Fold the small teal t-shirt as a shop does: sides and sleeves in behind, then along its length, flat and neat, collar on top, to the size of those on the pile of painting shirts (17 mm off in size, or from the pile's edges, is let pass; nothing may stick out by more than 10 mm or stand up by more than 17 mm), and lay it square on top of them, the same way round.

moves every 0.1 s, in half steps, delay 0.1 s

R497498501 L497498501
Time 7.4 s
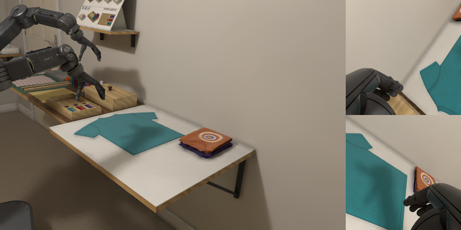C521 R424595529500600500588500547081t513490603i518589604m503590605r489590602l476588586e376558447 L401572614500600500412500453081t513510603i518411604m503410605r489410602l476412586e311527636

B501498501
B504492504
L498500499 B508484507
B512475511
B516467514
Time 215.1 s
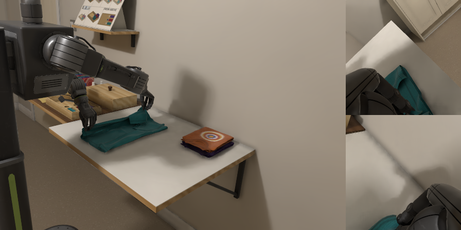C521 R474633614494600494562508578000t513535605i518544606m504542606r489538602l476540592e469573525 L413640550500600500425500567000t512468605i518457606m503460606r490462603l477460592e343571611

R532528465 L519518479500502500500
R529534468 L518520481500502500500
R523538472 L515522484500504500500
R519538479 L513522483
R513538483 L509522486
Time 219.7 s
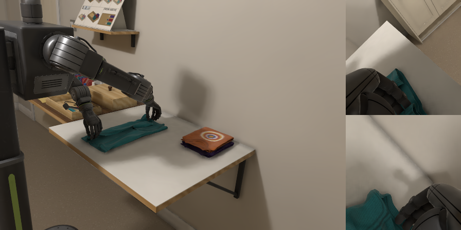C521 R483644608494600494562509578018t513524604i518555606m504555605r489555602l477557591e472578519 L419645544500600500428500569012t513472604i517446605m503447605r490451602l477449592e352577608

R508454497e520476499 L507456503e512472513
R505454493 L504460506t500504500i500499500m500498500r500494500l500494500
R502460490 L502464507
R500472489 L500476504m500499500r500495500
R498484493
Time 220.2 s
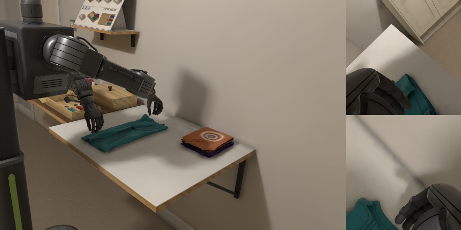C521 R484637608494600494563508578018t513524604i518555606m504555605r489555602l477557591e476574518 L421638545500600500428500569017t513475604i517446605m503445605r490446602l477444592e353573610

L500494500
hold
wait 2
L499498497
R499490497e496490505 L499490497e504490501
R499474497e496474505 L501474498e504474501
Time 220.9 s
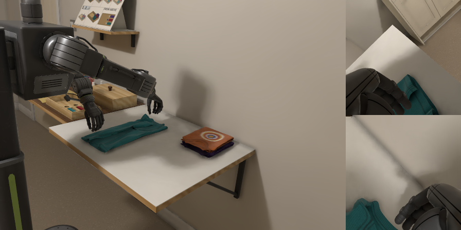C521 R484635608494600494562509578018t513524604i518555606m504555605r489555602l477557591e477574517 L421637545500600500428500569017t513475604i518445605m503445605r490445602l476444592e353572611

R499454497e497456503 L501456498e504456501
R499436497e499442504 L500438496e504442501
R499424497e501436503 L500426496e501434503
R499426497e501436503 L499428497e501434503
R499434497e499438504 L499436497e502438501
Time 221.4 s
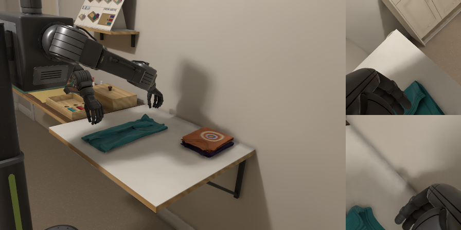C521 R484625608494600494563509578018t513524604i518555606m504555605r489555602l477557591e477566517 L421627545500600500428500569017t513475604i518445605m503445605r490445602l476444592e353564611

R501438496e497440503 L499440497e502438501
R501446498e494442504 L499446497e503440499
R499458497e492450505 L499458497e503450499
Le501470498
hold
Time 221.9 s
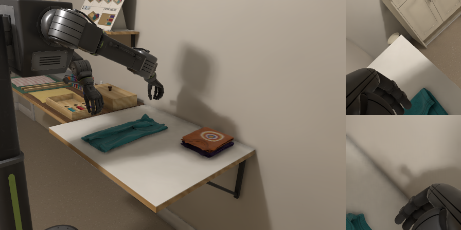C521 R484615608494600494562509578018t513524604i518555606m504555605r489555602l477557591e477554517 L421616545500600500428500569017t513475604i518445605m503445605r490445602l476444592e353552611

hold
hold
hold
hold
R501494475501496498500t500498500i500502499m500502500r500502500l500502500 L498496506500494500500t500503500i500497500m500497500r500497500l500497500
R502490454501492498500t500494500i500506499m500506500r500506500l500506500 L495492513500484500500t500507500i500494500m500494500r500494500l500494500
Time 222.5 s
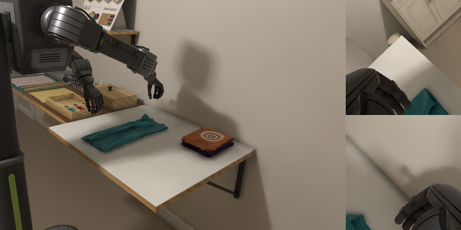C521 R484614608494600494562509578018t513524604i518555606m504555605r489555602l477557591e477552518 L421616545500600500428500569017t513475604i518445605m503445605r490445602l476444592e353551611

R502488428501486498500i500506500 L493490523502476501500
R501484413503482499500 L492488527502470501500
R499484399503480499500 L490488533502464501500
R499482390503478499500 L490488537501460498500
R495484383503476499500 L489486541501456498500
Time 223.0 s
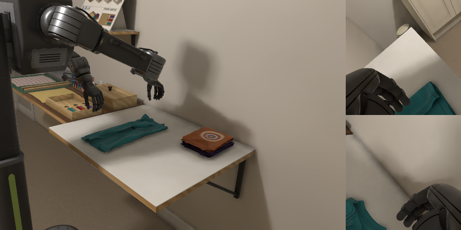C521 R485612596496600495556506583030t513518604i518561605m504560605r489561602l477562591e487553505 L420614550499600500418500558030t513482604i518440605m503440605r490439602l476438592e347551611

R489484376503474499500e553486381 L488486544501454498500
R482486371503472499500 L488486544500452500500
R476486371503472499500 L487484546500452500500
R467490372503472499500 L487484546502452501500
R461490376503474499500 L487484546502452501500
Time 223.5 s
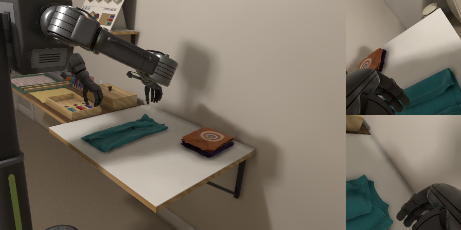C521 R483610573499600497541503591030t513518604i518561605m504561605r489561602l477562591e497552481 L417611558500600500405500530030t513482604i518440605m503440605r490439602l476438592e336551609

R455494381502474501500 L488486544502454501500
R451494385502476501500 L488486543500456500500
R450496394500478500500e502478409 L489488541500458500500
R454498401500478500500e499476418 L488488538503460499500
R458498414500480500500e496478430 L490488533503466499500
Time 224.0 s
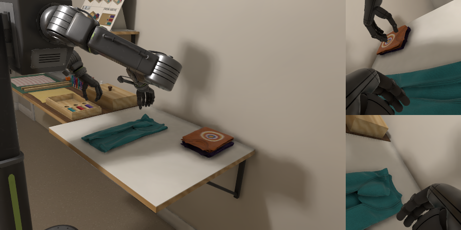C521 R475608550500600499526500597030t513518604i518561605m504561605r489561602l477562591e499549460 L415609567499600500400499500030t513482604i518440605m503440605r490439602l476438592e330551608

R462500426501484503500e494482438 L491490529503470499500
R472498449501490503500
R483500472499494502500 L496496509
L497498503500496500500
hold
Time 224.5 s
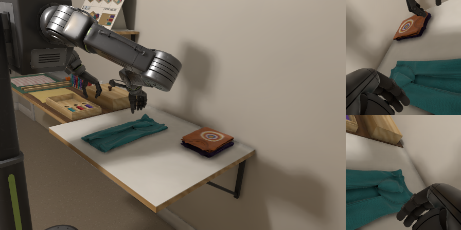C521 R469608537500600500516500599030t513518604i518561605m504561605r489561602l477562591e498546449 L414607572500600501402500482030t513482604i518440605m503440605r490439602l476438592e327550607

L498498499
R499498497
R500498500t500502500i500497500m500498500r500497500l500497500 L501498496t500498500i500501500m500502500r500503500l500503500
R504498518501502498500t500504500i500495500m500495500r500495500l500494500 L505500491500506500500t500496500i500504500m500505500r500505500l500506500
R510500540503506499500i500495500r500495500 L512502485500512500500r500506500
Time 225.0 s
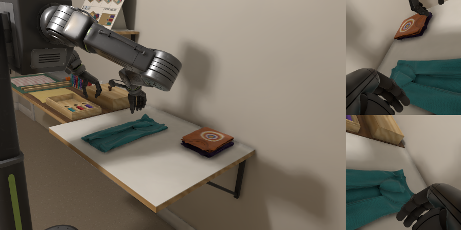C521 R468608537500600500516500599028t513519604i518559605m504559605r489559602l477561591e498545449 L414607572500600500402500481028t513481604i518440605m503441605r490441602l476439592e327550607

R517500564503510499500t500504500i500494500m500495500r500495500l500495500 L518504481500520500500t500497500i500503500m500505500r500506500l501505500
R523502581503512499500i500494500m500495500r500495500l500495500 L524506477500526500500t500497500i500503500m500505500r500506500l501505500
R524500595503514499500t500503500i500494500m500495500r500495500l500495500 L528508472500530500500i500503500m500505500r500506500l500505500e539502510
R527500604503514499500t500503500i500494500m500495500r500495500l500495500 L529508468500534500500t500497500i500503500m500505500r500506500l500505500
R529500611504516500500t500503500i500494500m500495500r500495500l501495500 L532506465500536500500t500497500i500503500m500505500r500506500l500505500
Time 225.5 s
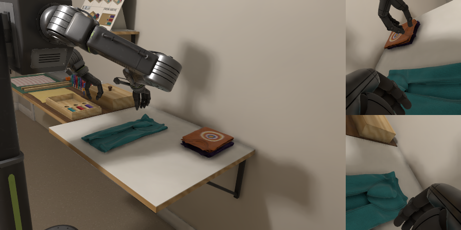C521 R472609551500600501522499597014t513524604i518550606m504551605r489551602l476552591e499549459 L418608569500600501400500496017t513477604i517446605m503449605r489450603l477448592e331552608

R532500619505516498500t500504500i500494500m500495500r500495500l501495500e491516603 L535506464500538500500t500497500i500503500m500505500r500506500l500505500
R533500623505518498500t500504500i500494499m500495500r500495500l500495500e485514608 L538506463500538500500t500497500i500503500m500505500r500505500l500505500
R534500626505518498500t500504500m500495500r500495500l500496500e481508613 L538508461500540500500t500497500i500504500m500505500l500504500
R532500625505518498500t500504501i500498500m500496500l500497500e473510612 L538508461500538500500t500496500m500504500
R532500625505518498500t500504500 L536508460498540499500i500504501
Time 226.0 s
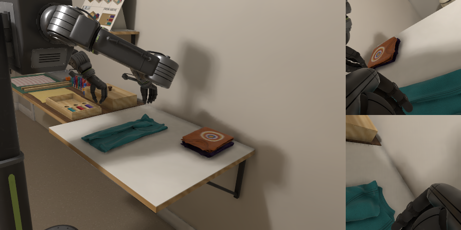C521 R479609575501600502533497594001t513529604i518542605m504544605r489544602l477545592e497552479 L425610562499600501402499521006t513472604i517451605m503456605r489458603l477455592e342552610

R531500621505518498500t500505500 L536508462498538499500t500496501i500504501
R531498616505516498500t500505500 L533508463499536497500t500496501i500505500
R528498607505516498500t501511496i499494497m500497498 L532506465501534498500t500495500i500505499
R527498600503514497500t503524488i498486493m500493496 L529504468500532500500t500497499m500501500
R523500588503514497500t504528485i498484492m500492496 L526504471500528500500t501488495i500507497m500503498
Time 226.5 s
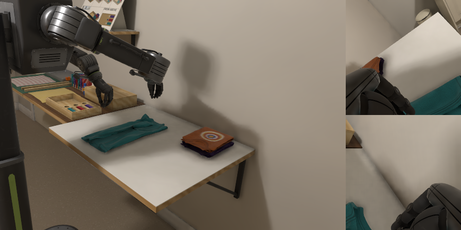C521 R485610598502600504543495590000t513536604i518542605m504541605r489542602l477544592e490553499 L432612555500600501411500545000t513467605i518457606m503458605r489458603l477456592e353552610

R519500574503512497500t503517492i498489495m501496498 L522504476500524500500t503476488i499514494m501507496
R513498550t501505498i499495498m501499500 Lt503472485i498516492m501507496
Rt501497501i501498500m501501501 L508500490t503483492i499512495m500504498
Rt500497500 Lt501494497i501507497m499501499
Lt500502500i502503499m499499500
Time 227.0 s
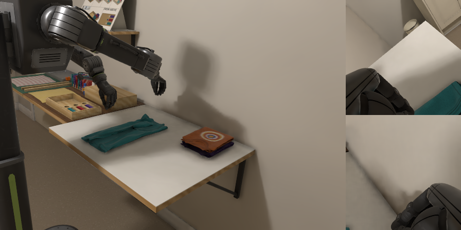C521 R488610610503600505548494587000t512538603i519544606m503540605r489542602l477544592e482553512 L436612552500600501417500556000t512462603i515456606m504460604r489458603l477456592e360551610

Lm499499501
R499500497
hold
hold
R498500499 Lm501501499
hold
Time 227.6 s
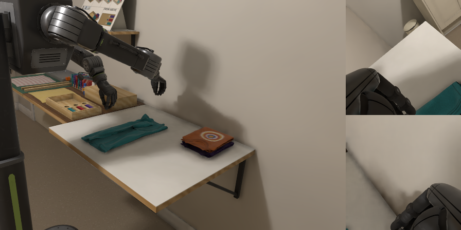C521 R488610610503600506548494587000t512537603i519543606m503540605r489542602l477544592e481553512 L436612552500600501417500556000t512465603i519457605m503459605r489458603l477456592e361551610

hold
hold
R499500497 L499500497
R499506497e500504504 L499508497e504504501
R499522497e500518504 L499522497i499503499e504518501
R499540497e499536504 L499540497e504538501
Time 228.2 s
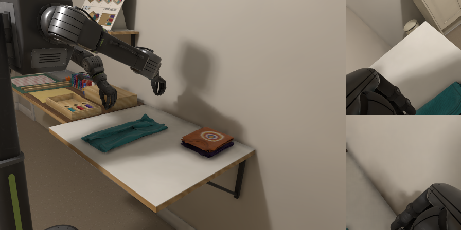C521 R488610610503600506548494587000t512537603i519543606m503540605r489542602l477544592e481553513 L436613552500600501417500556000t512465603i519457605m504459605r489458603l477456592e361551610

R501558498e496552505 L499558497e503554499
R501568498e494562504 L499570497t501498499e501562498
R499566497e494562504 L499568497e501562498
R499560497e497560503 L499560497e501558498
R497556497e497558503 L499556497t500497500e500558500
